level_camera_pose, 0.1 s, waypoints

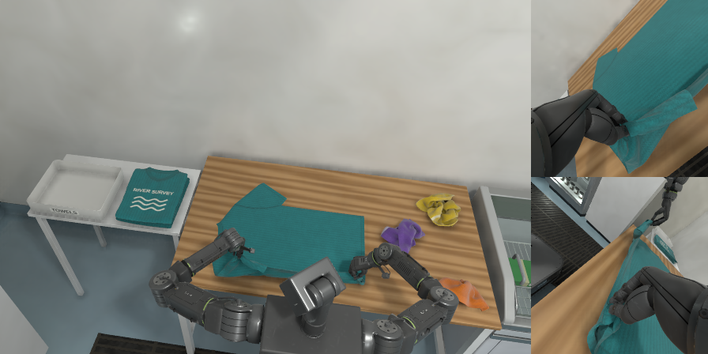R 421 1566 957, 0 100 0, -99 0 14, 0, tips 13 30 104, 19 41 105, 7 41 105, -11 38 102, -24 40 92. L -57 1507 1011, -3 99 -16, -18 -16 -97, 0, tips 13 -32 104, 18 -43 106, 3 -41 105, -10 -39 102, -24 -40 92. Base. Camera 1651, 2 72 69, 100 -3 0
R605892489500600500401500514000t500500500i500500500m500500500r500500500l500500500 L486877503497599484482484403000t500500500i500500500m500500500r500500500l500500500 B500500500

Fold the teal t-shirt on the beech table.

R606891493499600500401499514000t504531484i496482491m498491495r500501501 L487876509497598482486481403000t504469483i498520490m501508495r500499500
